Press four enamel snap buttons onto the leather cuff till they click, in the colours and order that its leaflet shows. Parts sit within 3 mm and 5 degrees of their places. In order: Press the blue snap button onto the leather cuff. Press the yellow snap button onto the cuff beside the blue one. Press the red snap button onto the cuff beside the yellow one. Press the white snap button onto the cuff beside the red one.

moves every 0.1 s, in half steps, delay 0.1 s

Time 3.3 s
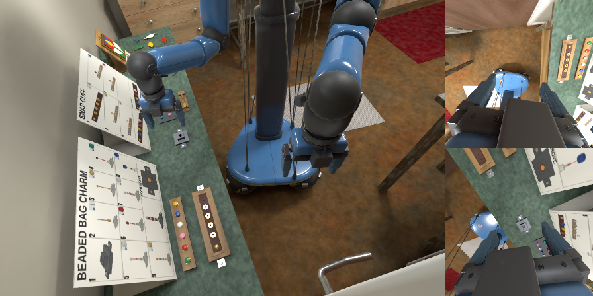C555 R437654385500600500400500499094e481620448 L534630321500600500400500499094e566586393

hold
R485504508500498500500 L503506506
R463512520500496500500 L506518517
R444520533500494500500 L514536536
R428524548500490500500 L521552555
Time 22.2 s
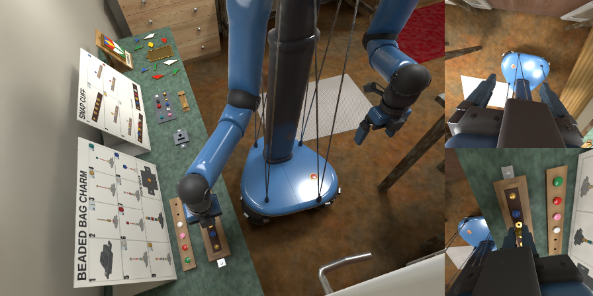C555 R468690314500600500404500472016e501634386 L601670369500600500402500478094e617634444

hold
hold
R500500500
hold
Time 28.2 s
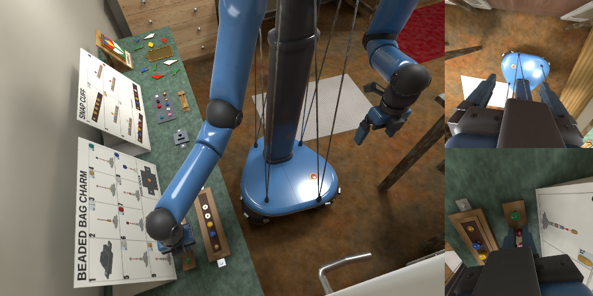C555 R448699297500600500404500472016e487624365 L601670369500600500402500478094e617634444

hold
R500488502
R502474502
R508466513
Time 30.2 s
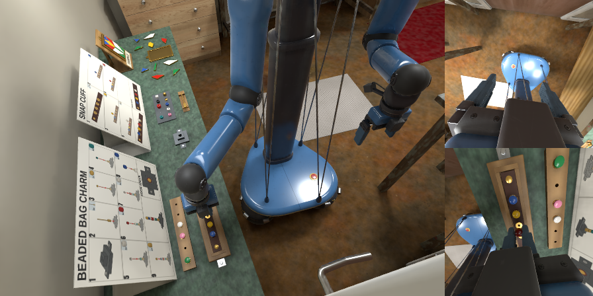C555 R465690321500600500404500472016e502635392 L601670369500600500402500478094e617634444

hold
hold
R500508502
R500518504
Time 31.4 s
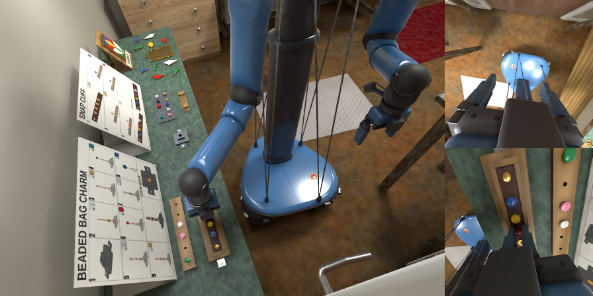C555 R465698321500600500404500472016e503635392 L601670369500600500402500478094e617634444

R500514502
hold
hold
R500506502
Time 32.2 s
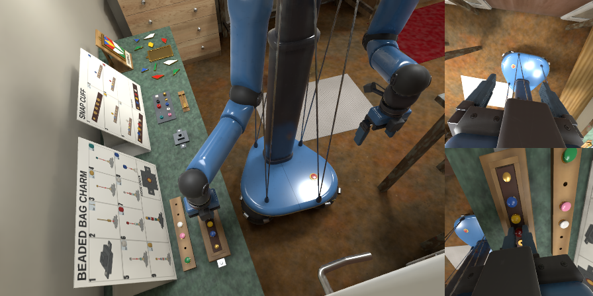C555 R465698321500600500404500472016e503635392 L601670369500600500402500478094e617634444

hold
hold
hold
hold
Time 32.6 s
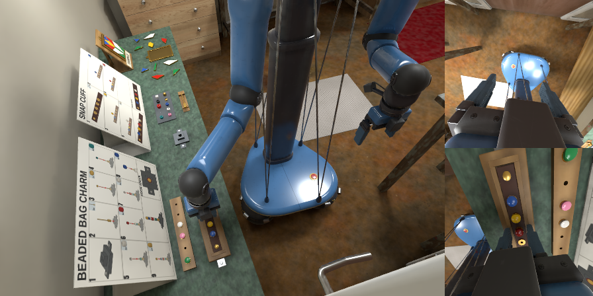C555 R465698322500600500404500472033e503635392 L601670369500600500402500478094e617634444

R500486498
R498472498
R482466496
R465468492
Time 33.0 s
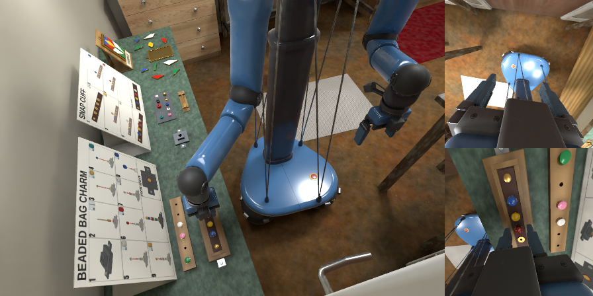C555 R465694321500600500404500472033e503635392 L601670369500600500402500478094e617634444

R441480485
R424494479
R422500478
R434502482
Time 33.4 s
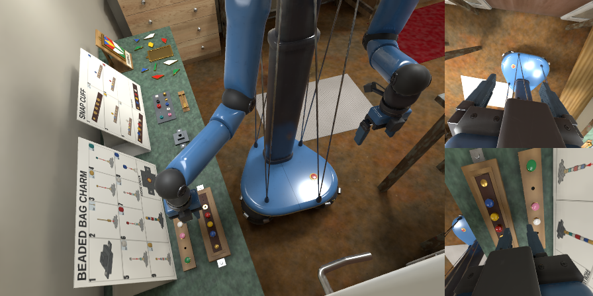C555 R451690318500600500404500472033e497633385 L601670369500600500402500478094e617634444

R457504489
R476504495
R490506497
R498506498
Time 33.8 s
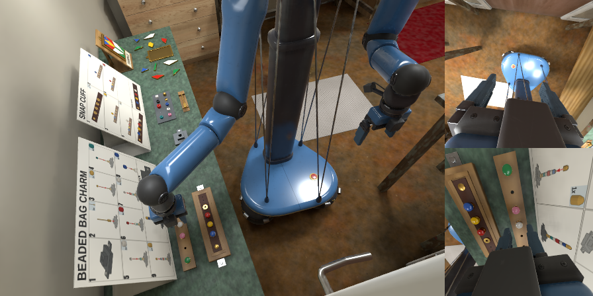C555 R442691315500600500404500472033e491631379 L601670369500600500402500478094e617634444

R500504498
hold
hold
hold
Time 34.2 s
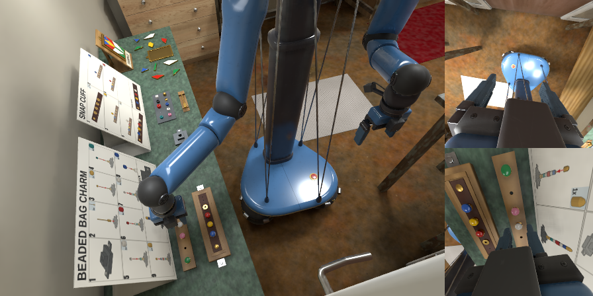C555 R442692315500600500404500472033e490630379 L601670369500600500402500478094e617634444

hold
R502510500
R502520500
R500526500
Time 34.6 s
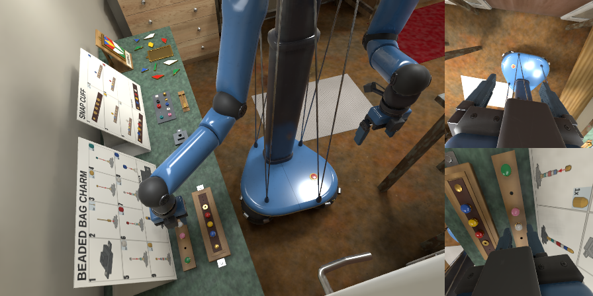C555 R443694315500600500404500472033e490630379 L601670369500600500402500478094e617634444

R500526500500500500475
R500520500
R500510500
R500504500
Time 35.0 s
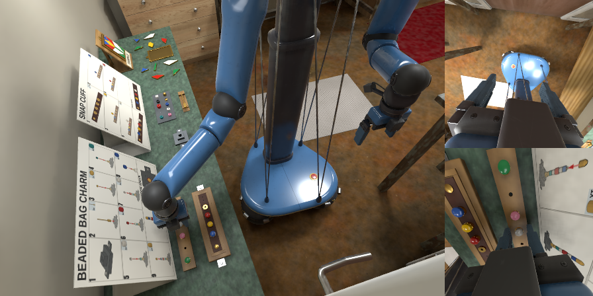C555 R442699315500600500404500472033e490630379 L601670369500600500402500478094e617634444

hold
hold
R500498500500500500492
R500500500500500500492
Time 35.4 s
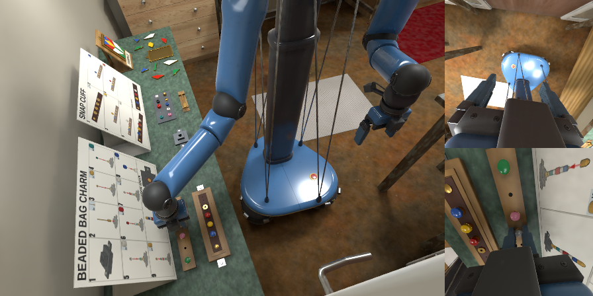C555 R442699315500600500404500472016e490630378 L601670369500600500402500478094e617634444

R500500500500500500492
hold
hold
hold
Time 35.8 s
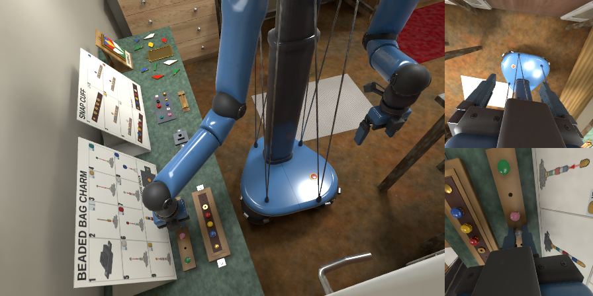C555 R442699315500600500404500472016e490630378 L601670369500600500402500478094e617634444

hold
R500486500
R504474502
R515466512
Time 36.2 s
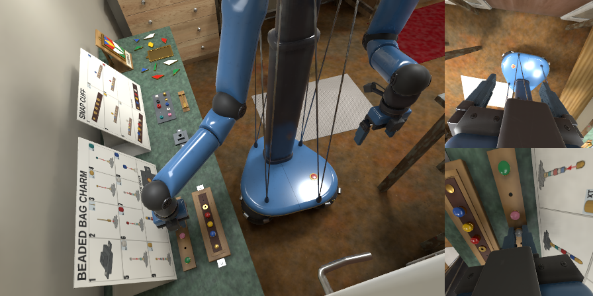C555 R442697315500600500404500472016e490630379 L601670369500600500402500478094e617634444

R531464524
R554462539
R569464549
R569480549
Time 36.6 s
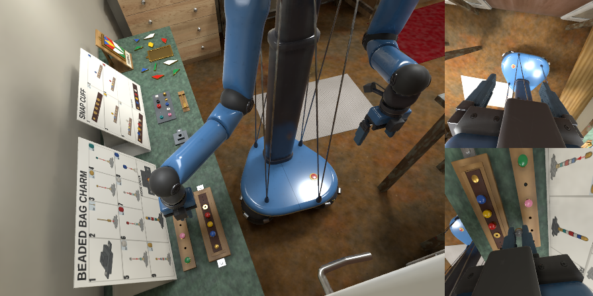C555 R451689321499600500404499472016e496633385 L601670369500600500402500478094e617634444

R559496542
R541506529
R522508515
R507510505
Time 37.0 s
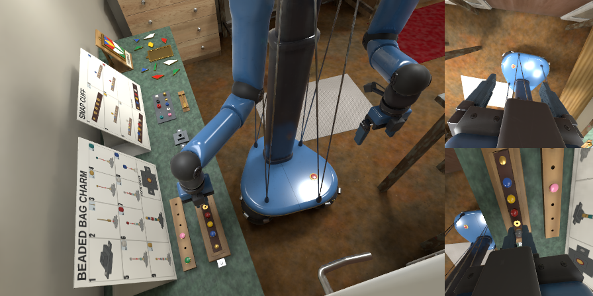C555 R463688329500600500404500472016e504635396 L601670369500600500402500478094e617634444

R502510498
R500508496
R500506498
hold
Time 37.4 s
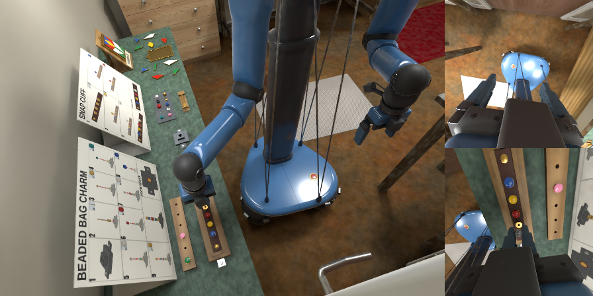C555 R463690329500600500404500472016e505635397 L601670369500600500402500478094e617634444

hold
hold
hold
hold
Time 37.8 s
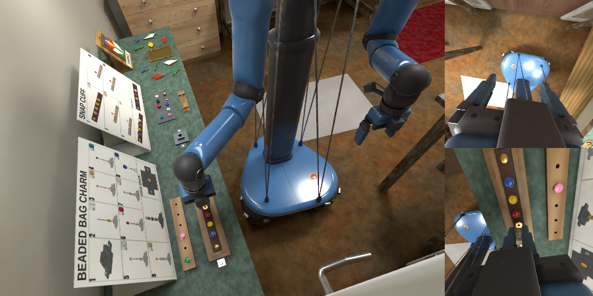C555 R463690329500600500404500472016e505635397 L601670369500600500402500478094e617634444

R500508500
R500518500
R500522502
R500522500
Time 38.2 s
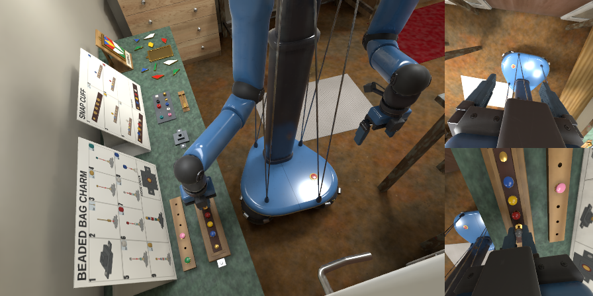C555 R463693329500600500404500472016e505635397 L601670369500600500402500478094e617634444

R502520500
R500514500
R500510500
R500510500
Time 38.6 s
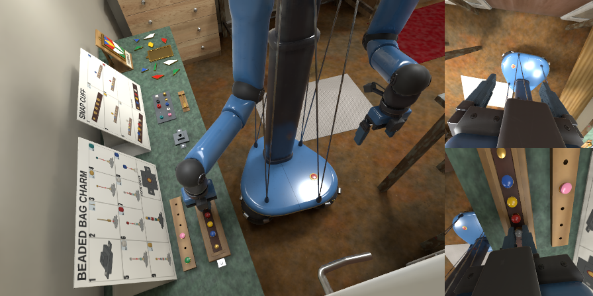C555 R463697329500600500404500472016e505635397 L601670369500600500402500478094e617634444

R500512500
R500514500
R500514500
hold
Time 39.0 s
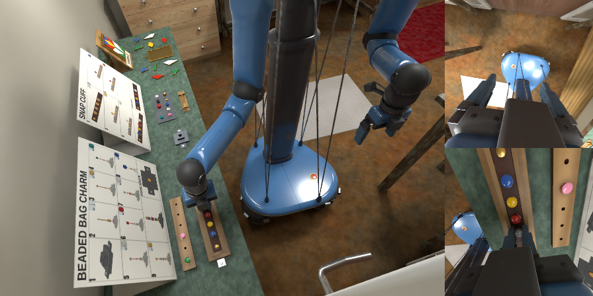C555 R463698329500600500404500472016e505635397 L601670369500600500402500478094e617634444

hold
hold
R500506500
R500500500500500500517
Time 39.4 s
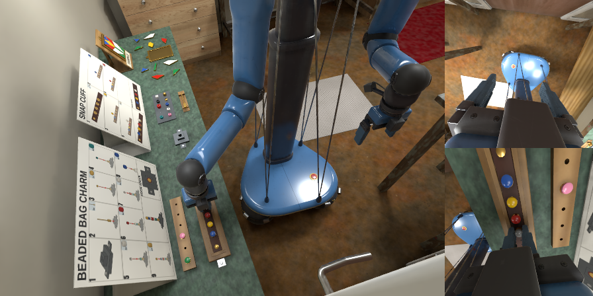C555 R463698329500600500404500472016e505635397 L601670369500600500402500478094e617634444

R500498500
hold
hold
hold
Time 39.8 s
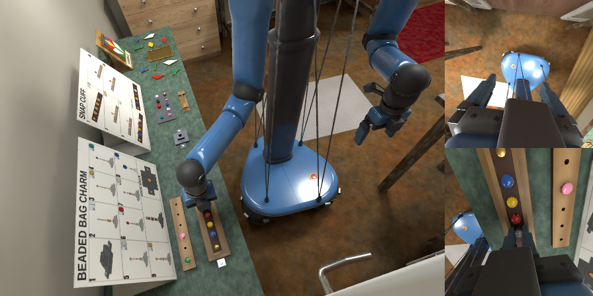C555 R463698329500600500404500472022e505635397 L601670369500600500402500478094e617634444

hold
hold
hold
R500490500
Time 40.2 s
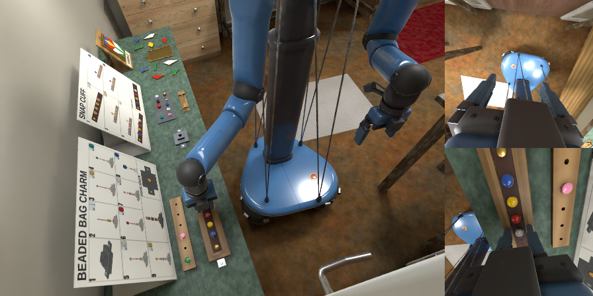C555 R463697329500600500404500472033e505635397 L601670369500600500402500478094e617634444

R500478500
R500460498
R501444492500500500540
R500434484500500500540
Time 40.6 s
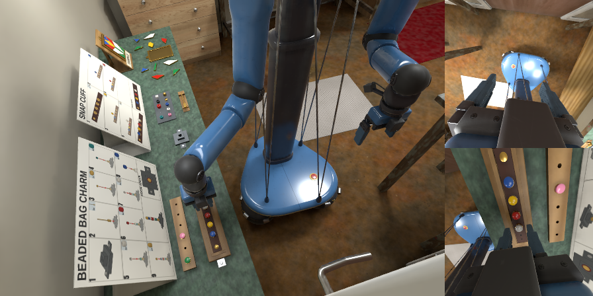C555 R463691328500600500404500472033e505635397 L601670369500600500402500478094e617634444

R501432476500500498540
R500434468500500498540
R501444462500500500540
R501456458500500500536
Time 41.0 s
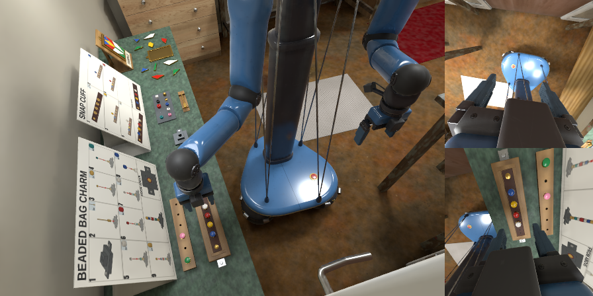C555 R463676323500600500404500472065e502635392 L601670369500600500402500478094e617634444

R501468460
R500482470
R500492480
R501496490
